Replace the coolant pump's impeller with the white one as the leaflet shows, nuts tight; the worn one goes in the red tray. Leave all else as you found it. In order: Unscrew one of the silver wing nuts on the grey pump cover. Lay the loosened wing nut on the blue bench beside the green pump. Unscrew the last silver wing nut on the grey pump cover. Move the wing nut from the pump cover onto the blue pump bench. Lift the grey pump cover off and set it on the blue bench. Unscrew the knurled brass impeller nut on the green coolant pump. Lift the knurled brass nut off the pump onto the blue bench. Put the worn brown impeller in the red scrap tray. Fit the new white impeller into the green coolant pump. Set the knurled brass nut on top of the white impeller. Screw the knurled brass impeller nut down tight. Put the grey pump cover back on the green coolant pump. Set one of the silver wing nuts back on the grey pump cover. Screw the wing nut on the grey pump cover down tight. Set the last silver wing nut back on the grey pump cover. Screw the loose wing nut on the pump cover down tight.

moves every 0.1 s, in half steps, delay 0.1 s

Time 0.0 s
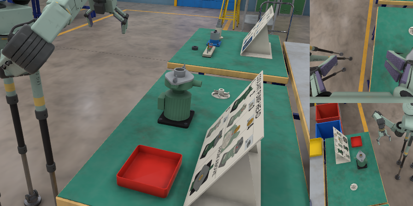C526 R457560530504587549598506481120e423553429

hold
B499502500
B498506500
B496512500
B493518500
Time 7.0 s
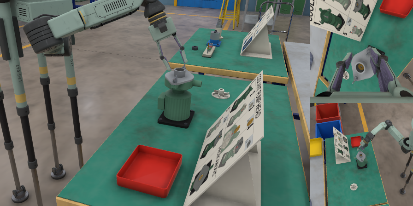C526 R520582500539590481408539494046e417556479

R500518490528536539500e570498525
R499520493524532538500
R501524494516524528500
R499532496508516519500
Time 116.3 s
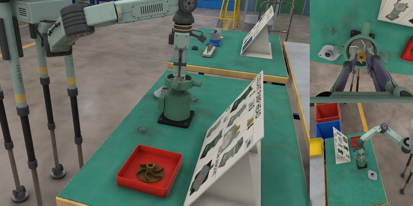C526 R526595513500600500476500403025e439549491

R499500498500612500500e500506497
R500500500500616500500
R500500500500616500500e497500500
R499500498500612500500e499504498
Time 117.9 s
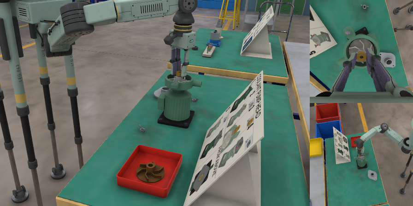C526 R526595513500600500428500569029e439547492

R500500500500390500500
R500500500500388500500e507530489
R500500500500388500500
R500502500500388500500
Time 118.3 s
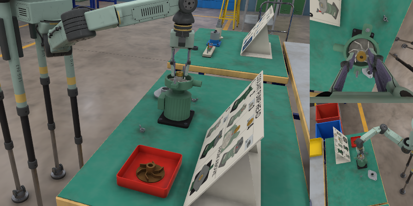C526 R526595513500600500400500500035e440552490

R500502500499388498500
R500500500499384498500
R500500500500386500500
R501500502500384500500
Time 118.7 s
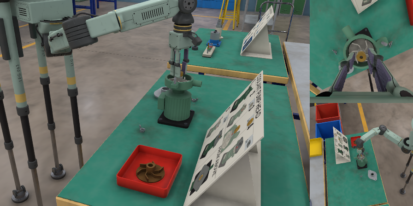C526 R526595513501600500432500427035e441557489

R500500500500388500500e501500502
R498500501498386501500
R499500498498386501500
R500500500500386500500e502506499
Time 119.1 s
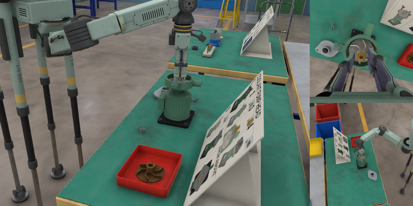C526 R526595513500600500509500400035e442558489

R500500500500386500500e494492499
R500500500500386500500
R500500500500386500500
R500502500500386500500e497498500
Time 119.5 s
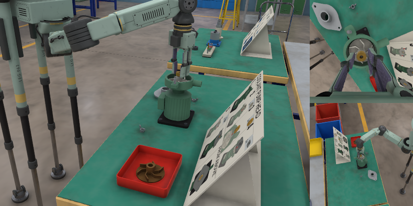C526 R525595513500600500580500440035e442558489

R500500500500384500500e494486502
R500498500500384500500
R500500500500386500500
R500502500500386500500e498494501
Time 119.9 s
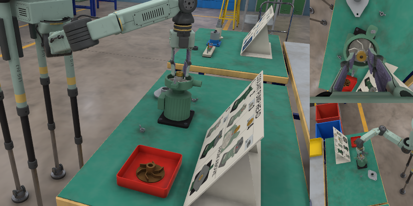C526 R525595513500600500598500519035e442558489

R500500500500388500500
R500498500499388498482
R500500500500384500500
R500500500500394500500
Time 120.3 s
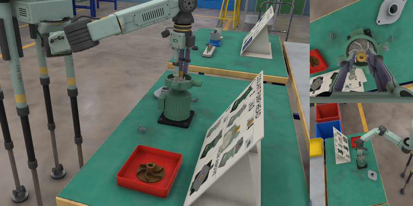C526 R525595513500600500552500585035e442559489

R500500500500444500500
R500500500500504500500
R500500500500558500500
R500500500500596500500
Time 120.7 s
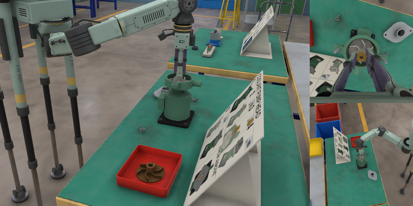C526 R525595513500600500513500599025e443561488

R500500500500612500500
R500500500500612500490
R500500500500612500500
R500500500500616500500
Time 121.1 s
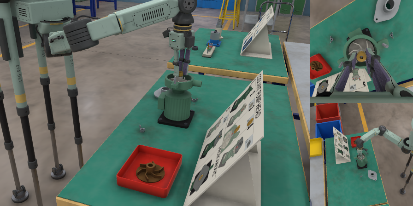C526 R525595513500600500577500564025e442558489

R502500499500614500500
R502500499500612500500
R502500499500614500500
R502500499500616500500e492470509
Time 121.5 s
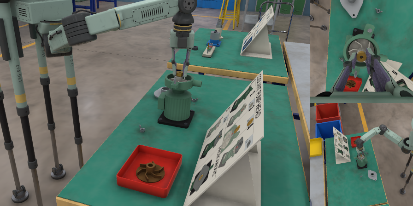C526 R526595513500600500599500486025e440553490

R500500500500614500500
R500500500500612500500e497492503
R500500500500616500500
R499500498500614500500e498496501
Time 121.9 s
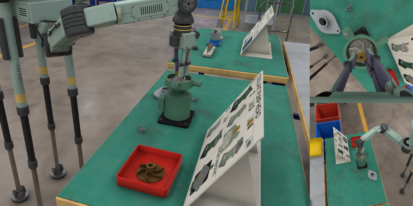C526 R526595513500600500556500417025e439549491

R499500498500612500500e500506497
R499500498500614500500
R500500500502614499500e499500498
R500500500502614499500e500504497
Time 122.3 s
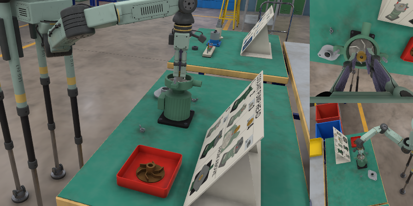C526 R526595513500600500476500403025e439548492

R499500498500616500500
R499500498500614500500e500502500
R499500498502612499500
R500500500502614499500e500506497
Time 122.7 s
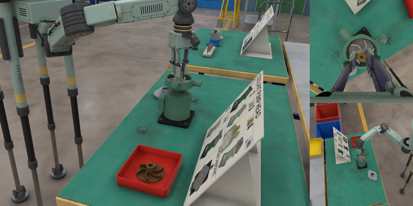C526 R526595513500600500412500453025e439548492

R500500500500614500500e503506497
R500500500500614500500
R500500500500612500500
R500500500500606500500
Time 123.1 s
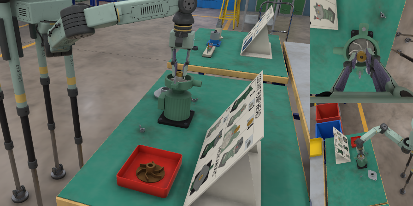C526 R526595513500600500406500534025e439548492

R500500500502566499500
R500500500502528499500
hold
R500500500500500500500
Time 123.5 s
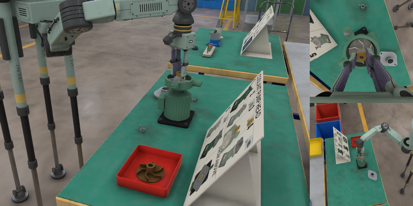C526 R526595513500600500434500575025e438544493

R500500500500498500510
R500500500500488500500
R500500500500470500500
R500500500500436500500
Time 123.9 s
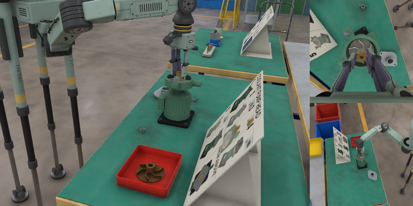C526 R526595513500600500432500573031e438545493

R500500500500406500500
R500500500500392500500
R500500500500384500500e509532490
R500500500498384501500
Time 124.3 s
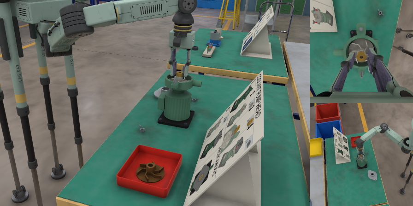C526 R526595513500600500402500522035e439549491

R500500500500386500500
R501500502500388500500
R500500500499386498500
R501500502499384498500
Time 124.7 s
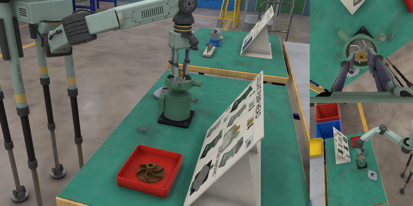C526 R526595513500600500418500443035e441554490

R500500500500386500500
R500500500500386500500
R500502500500388500500e503510497
R500500500498388501500e498496501
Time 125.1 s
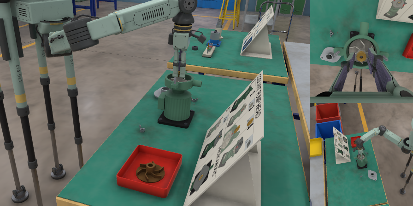C526 R526595513500600500489500401035e442558489

R500500500498386501500
R500500500500386500500
R500500500500386500500e497496500
R500500500500386500500
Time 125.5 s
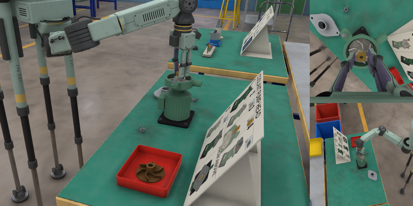C526 R526595513500600500566500425035e442559489

R500500500500384500500
R500502500500388500500e502506499
R500500500500386500500e494488502
R500498500500384500500
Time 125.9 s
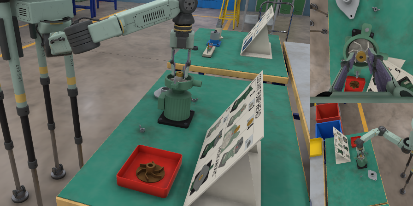C526 R526595513500600500600500498035e442560489

R500500500500386500500
R500502500500388500500e499500498
R500500500500386500482e496488501
R500498500500386500500
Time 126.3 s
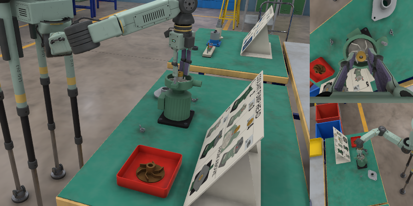C526 R526595513500600500568500573035e442559489

R500500500500396500500
hold
R500500500499500498500
R500502500500558500500
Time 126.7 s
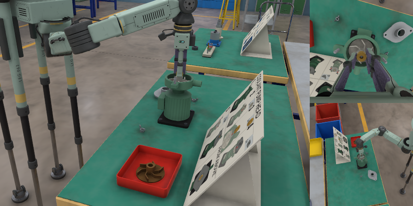C526 R526595513500600500509500600025e443560489

R500502500500596500500
R500502500500610500500
R500502500500614500500
R500502500500614500500
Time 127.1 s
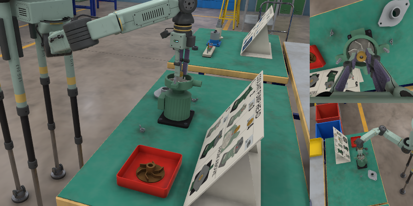C526 R525595513500600500562500578025e442557489

R500502500500616500500
R500502500500616500500
R500502500500612500500
R502502499500616500500e491470510
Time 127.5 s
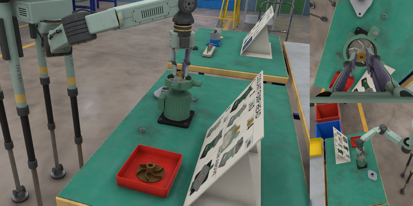C526 R526595513500600500600500507025e440553490

R500502500500616500500
R500502500500614500500e498496501
R500502500500614500500
R500502500500614500500e500504497
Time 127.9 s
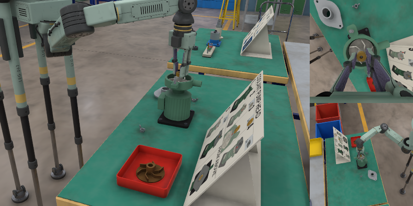C526 R526595513500600500572500431025e439548492

R500502500500614500500e500504497
R500502500500614500500
R500502500500614500500e499502498
R500502500500614500500
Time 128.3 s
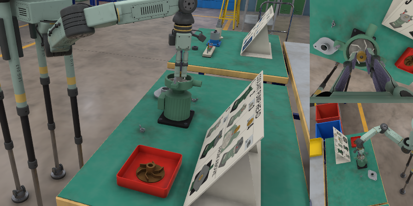C526 R526595513500600500497500400025e439548492

R500502500500612500500e500508497
R500502500500614500500e500510497
R500502500500614500500
R500502500500616500500e499502498
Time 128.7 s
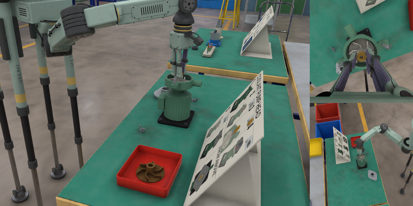C526 R526595513500600500424500435025e439549491

R500502500500616500500
R500502500500614500500e497498500
R500502500500614500500e499508496
R500502500502614499500
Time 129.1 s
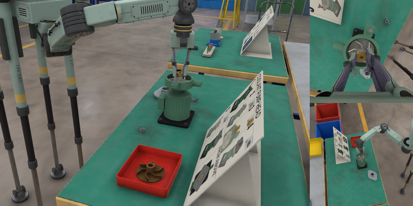C526 R526595513500600500401500513025e439548492

R500502500502608499500
R500502500500568500500
R500500500500526500500
hold
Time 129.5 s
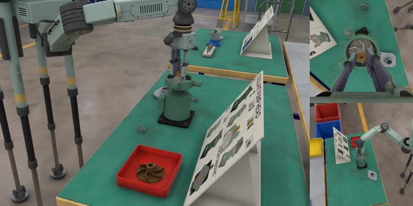C526 R526595513500600500433500574025e438546492

hold
R500500500500488500510
R500500500500470500500
R501500502500436500500
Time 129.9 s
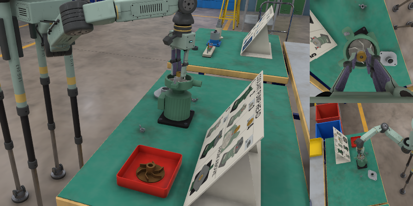C526 R526595513500600500433500574026e438546492

R501500502500404500500
R500502500500390500500e509532490
R500500500500386500500
R500500500499386498500
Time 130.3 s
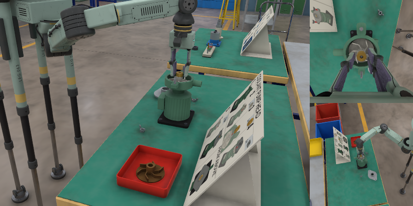C526 R526595513500600500402500522035e440550491

R500500500499386498500
R500502500500386500500
R500502500500386500500
R500500500500386500500
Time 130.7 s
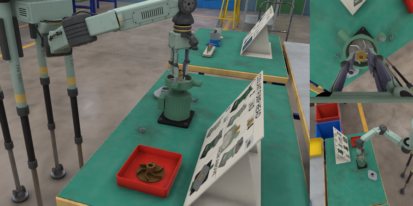C526 R526595513500600500419500442035e441555489

R500500500498386501500
R501500502498388501500e503506500
R500500500500386500500e498496501
R499500498500388500500
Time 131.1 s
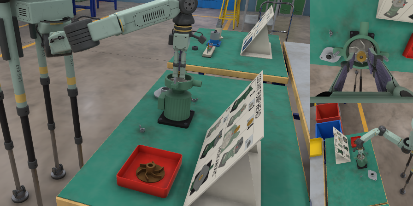C526 R526595513500600500489500401035e442558489

R499500498500386500500
R500500500500386500500e497496500
R501500502500384500500
R500500500500386500500
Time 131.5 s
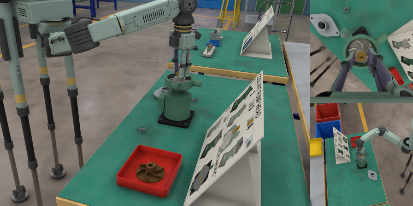C526 R526595513500600500566500425035e442559489

R500500500500386500500e502506499
R500500500500384500500e496488501
R500500500500388500500
R500500500500386500500
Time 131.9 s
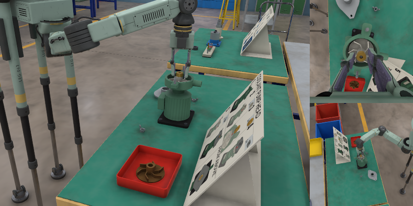C526 R526595513500600500600500498035e442558489

R500502500500388500500e500500500
R500500500500386500500e497488503
R500498500500384500478
R500500500500388500500
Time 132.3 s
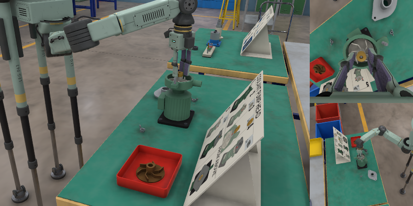C526 R526595513500600500568500573035e442558489

R500502500500396500500
hold
R500500500500502500500
R500500500500558500500
